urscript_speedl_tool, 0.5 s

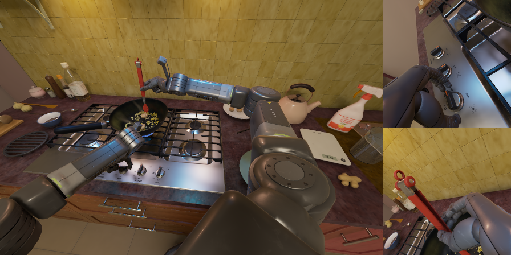R -230 301 616, -93 37 1, 3 5 100, 6, tips 16 35 124, 24 56 125, 7 56 124, -10 43 56, -22 42 51. L -307 535 332, 0 100 0, 100 0 -6, 52, tips 15 -13 124, 24 -80 125, 7 -80 125, -10 -41 66, -21 -39 59. Base. Head -46 42. Camera 569, 0 67 74, 100 0 0

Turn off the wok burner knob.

speedl(in_tool([0.050, -0.031, -0.036, 0.00, 0.00, 0.00]), a=5) # right
rq_move(255) # right
set_thumb([-0.003, 0.001, 0.001]) # right
set_index([0.000, 0.000, 0.000]) # right
set_middle([0.000, 0.000, 0.000]) # right
set_ring([0.000, 0.000, 0.000]) # right
set_little([0.000, 0.000, 0.000]) # right
speedl(in_tool([-0.001, 0.000, 0.002, 0.00, 0.00, 0.00]), a=5) # left
rq_move(163) # left
set_thumb([0.000, -0.012, 0.000]) # left
set_index([0.000, 0.015, 0.000]) # left
set_middle([0.000, 0.015, 0.000]) # left
set_ring([0.000, 0.000, 0.000]) # left
set_little([0.000, 0.000, 0.000]) # left
set_base([0.000, 0.000, 0.000])
set_head([0.00, 0.00])
